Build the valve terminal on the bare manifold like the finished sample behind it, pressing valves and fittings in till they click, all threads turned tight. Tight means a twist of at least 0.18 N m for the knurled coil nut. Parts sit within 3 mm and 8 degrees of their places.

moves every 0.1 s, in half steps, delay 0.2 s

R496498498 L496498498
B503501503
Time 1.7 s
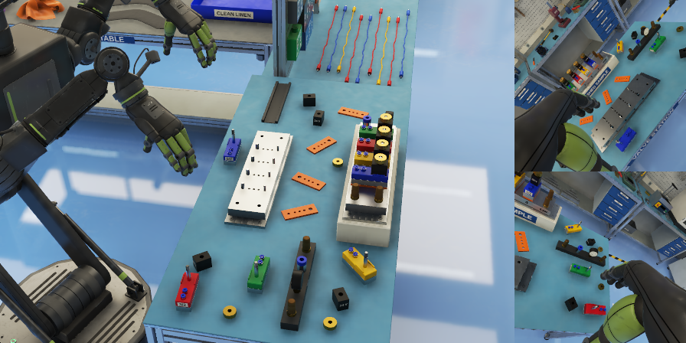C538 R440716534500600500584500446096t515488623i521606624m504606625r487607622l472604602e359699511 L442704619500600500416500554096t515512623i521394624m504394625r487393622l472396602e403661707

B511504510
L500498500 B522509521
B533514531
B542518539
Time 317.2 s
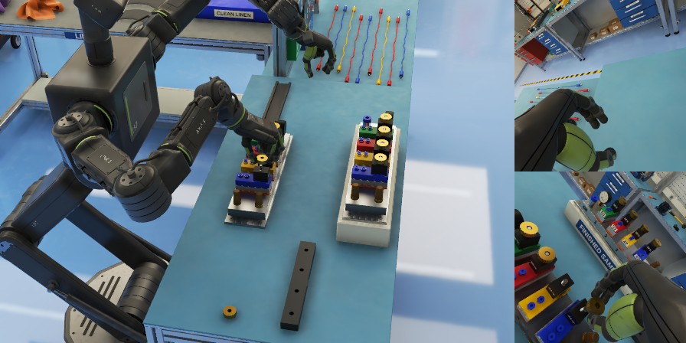C538 R487749574500600499598500518019t515531624i524565626m506564625r490542556l478542551e431711500 L529749676499600499411499455036t515479624i524428625m507428625r490460566l478460559e459695724

hold
hold
R499500497t502512496i498491497r500501500
R497500496
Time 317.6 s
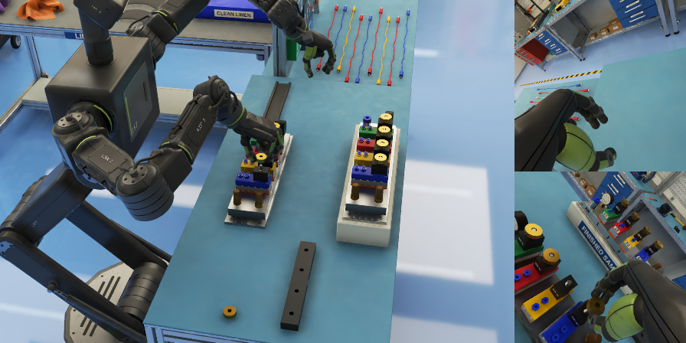C538 R487749574500600499598500518019t515531624i524565626m506564625r490542556l478542551e431711500 L528749675499600499411499455036t515479624i524428625m507428625r490460566l478460559e459695724

hold
R496498498
hold
R498498499
R498500499
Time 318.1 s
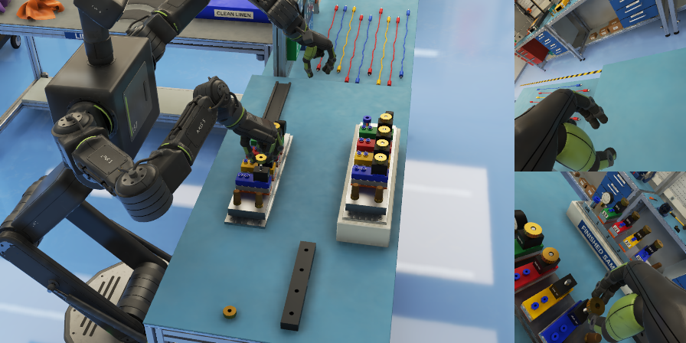C538 R487749574500600499598500518019t515530624i523565625m506564625r490543556l478542551e430712500 L529749676499600499411499455036t515479624i524428625m507428625r490460566l478460559e459695724

R497504501
R495508502
R495510502
R498510499
R498510499
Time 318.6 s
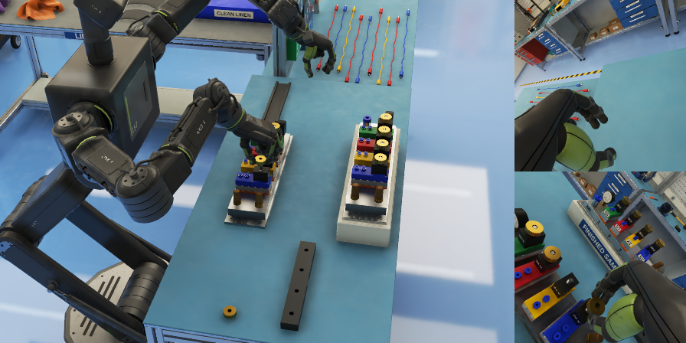C538 R486751574500600499598500518019t515530624i523565625m506564625r490543556l478542551e431713500 L529749676499600499411499455036t515479624i524428625m507428625r490460566l478460559e459695724

R498510499
R498508499
R498508499
R498510499
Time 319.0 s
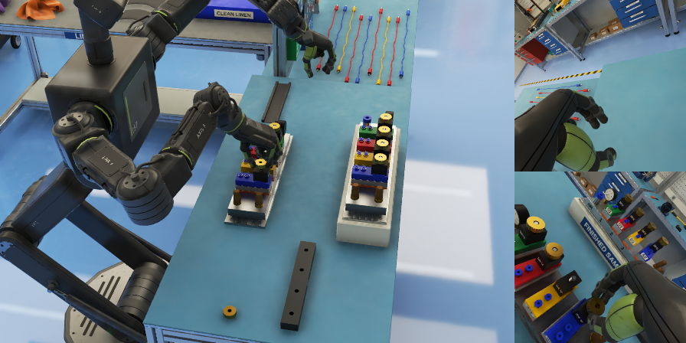C538 R486753574500600499598500518019t515530624i523565625m506564625r490543556l478542551e431714500 L529749676499600499411499455036t515479624i524428625m507428625r490460566l478460559e459695724

R496510498
R498498499500500500500
hold
hold
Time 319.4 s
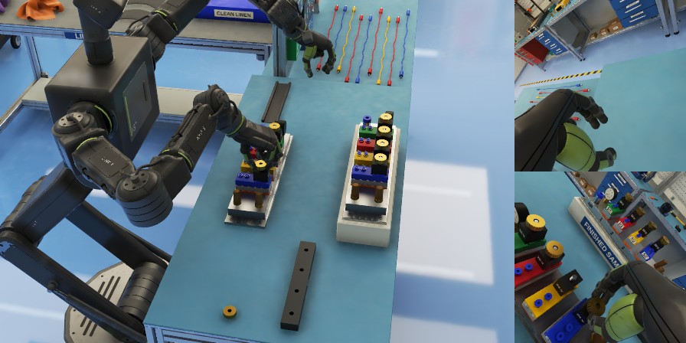C538 R486754574500600500598500518019t515530624i523565625m506563624r490543556l478542551e431714499 L528749676500600499411499455036t515479624i524428625m507428625r490460566l478460559e459695724

hold
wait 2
R496500500502514501500
R496502500502530501500
R497502501500536500500
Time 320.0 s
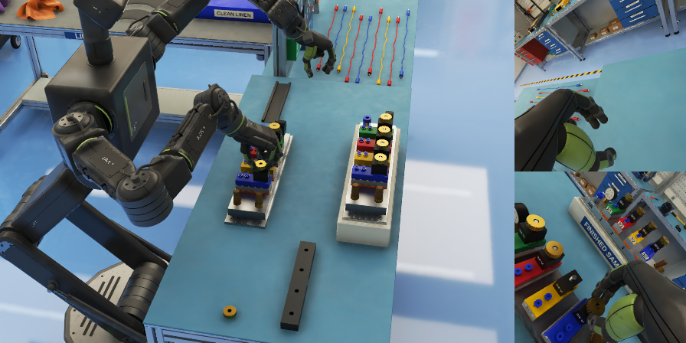C538 R486754574500600500599500514019t514530624i523564625m506563624r490543556l478542551e431714500 L528749675499600499411499455036t515479624i524428625m507428625r490460566l478460559e459695724

R497502501499536502500
R497502501499536502500
R497502501500534500500
R497502501500522500500
